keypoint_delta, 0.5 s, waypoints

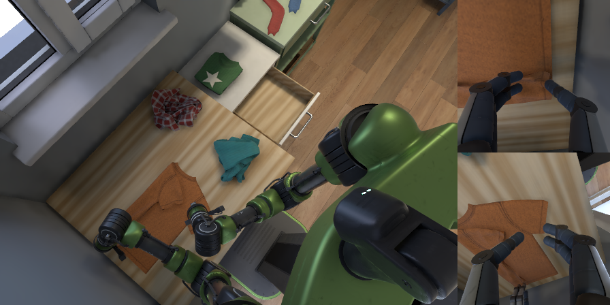R -71 1040 57, -3 100 0, 44 1 -90, 30, tips 0 -24 145, 12 23 147, -12 23 147. L -370 1104 -11, 0 100 0, -79 0 -62, 35, tips 0 26 145, 12 -26 146, -12 -26 147. Base. Camera 1918, 3 96 28, 100 -3 0

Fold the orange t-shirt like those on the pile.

R500500500502500496498500504t500500500i500501500m500500500 L602461411512501498492500503t500498500i500502500m500503501 B500500500
